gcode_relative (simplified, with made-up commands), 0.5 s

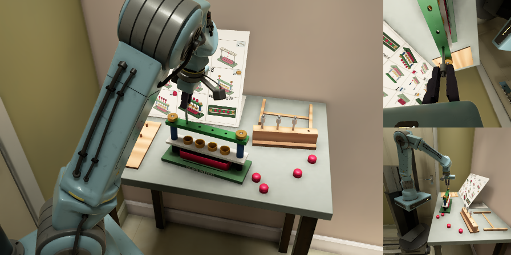R 465 156 202, -8 20 -98, -92 -39 0, 13. Base. Camera -27 -457 736, 50 60 -62, 75 -66 -3

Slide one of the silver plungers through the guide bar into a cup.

G91 G1 X0.2 Y0.0 Z-47.2 A-0.1 B0.0 C-0.5 S9.1
